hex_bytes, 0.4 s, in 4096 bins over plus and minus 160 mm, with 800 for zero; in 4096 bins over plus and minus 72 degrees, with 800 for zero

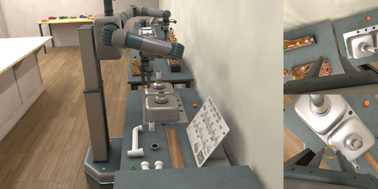R 2 759 1820, 0 100 0, 62 0 -78, 56. L 204 558 2351, 0 100 0, -10 0 -99, 67. Base. Camera 984, -2 42 91, 100 4 0

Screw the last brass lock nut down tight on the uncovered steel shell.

8FBABF6B9804803651A3D8008008008008008007AC800800800
